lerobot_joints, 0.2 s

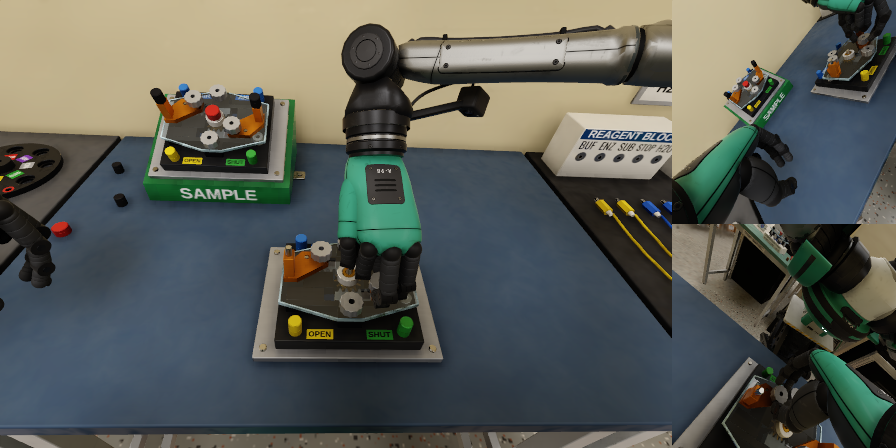R joints 127 44 -115 105 141 -96 -117, 379 -152 81, -3 1 -100, -98 17 3, 23, tips 14 27 124, 24 65 125, 6 66 125, -10 40 58, -22 40 53. L joints 41 67 -11 133 82 -82 10, 428 204 109, 0 0 -100, -77 64 0, 21, tips 15 -28 125, 24 -65 126, 6 -64 126, -10 -40 66, -22 -39 60. Torso joints 180. Base. Head -16 32. Camera 176 -25 378, 69 -23 -69, -26 -96 5
{"right_j1.pos": 127.3, "right_j2.pos": 44.0, "right_j3.pos": -115.4, "right_j4.pos": 104.6, "right_j5.pos": 140.8, "right_j6.pos": -96.3, "right_j7.pos": -116.6, "right_grip.pos": 24, "right_thumb_x.pos": 14.5, "right_thumb_y.pos": 27.4, "right_thumb_z.pos": 123.8, "right_index_x.pos": 24.0, "right_index_y.pos": 65.3, "right_index_z.pos": 125.2, "right_middle_x.pos": 5.9, "right_middle_y.pos": 65.6, "right_middle_z.pos": 125.5, "right_ring_x.pos": -9.7, "right_ring_y.pos": 40.3, "right_ring_z.pos": 58.3, "right_little_x.pos": -21.9, "right_little_y.pos": 39.9, "right_little_z.pos": 53.0, "left_j1.pos": 40.6, "left_j2.pos": 67.1, "left_j3.pos": -10.5, "left_j4.pos": 133.3, "left_j5.pos": 81.7, "left_j6.pos": -81.8, "left_j7.pos": 9.8, "left_grip.pos": 22, "left_thumb_x.pos": 14.6, "left_thumb_y.pos": -28.4, "left_thumb_z.pos": 124.6, "left_index_x.pos": 24.0, "left_index_y.pos": -64.6, "left_index_z.pos": 125.7, "left_middle_x.pos": 6.2, "left_middle_y.pos": -64.5, "left_middle_z.pos": 125.6, "left_ring_x.pos": -10.1, "left_ring_y.pos": -40.0, "left_ring_z.pos": 66.2, "left_little_x.pos": -21.6, "left_little_y.pos": -38.8, "left_little_z.pos": 59.6, "t1.pos": 179.8, "forward.pos": 0.0, "left.pos": 0.0, "turn_left.pos": 0.0, "pan.pos": -15.6, "tilt.pos": 31.9}

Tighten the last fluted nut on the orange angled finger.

{"right_j1.pos": 125.5, "right_j2.pos": 36.0, "right_j3.pos": -112.5, "right_j4.pos": 104.5, "right_j5.pos": 132.5, "right_j6.pos": -107.2, "right_j7.pos": -137.4, "right_grip.pos": 28, "right_thumb_x.pos": 13.5, "right_thumb_y.pos": 25.4, "right_thumb_z.pos": 123.8, "right_index_x.pos": 24.1, "right_index_y.pos": 67.5, "right_index_z.pos": 125.3, "right_middle_x.pos": 5.8, "right_middle_y.pos": 68.6, "right_middle_z.pos": 125.5, "right_ring_x.pos": -9.8, "right_ring_y.pos": 40.3, "right_ring_z.pos": 58.4, "right_little_x.pos": -21.6, "right_little_y.pos": 39.8, "right_little_z.pos": 53.1, "left_j1.pos": 40.6, "left_j2.pos": 67.1, "left_j3.pos": -10.6, "left_j4.pos": 133.3, "left_j5.pos": 81.7, "left_j6.pos": -81.8, "left_j7.pos": 9.8, "left_grip.pos": 22, "left_thumb_x.pos": 14.7, "left_thumb_y.pos": -27.8, "left_thumb_z.pos": 124.5, "left_index_x.pos": 24.0, "left_index_y.pos": -64.6, "left_index_z.pos": 125.7, "left_middle_x.pos": 6.2, "left_middle_y.pos": -64.5, "left_middle_z.pos": 125.6, "left_ring_x.pos": -10.2, "left_ring_y.pos": -40.2, "left_ring_z.pos": 65.6, "left_little_x.pos": -21.3, "left_little_y.pos": -38.8, "left_little_z.pos": 59.7, "t1.pos": 180.1, "forward.pos": 0.0, "left.pos": -0.1, "turn_left.pos": 0.0, "pan.pos": -15.8, "tilt.pos": 31.9}
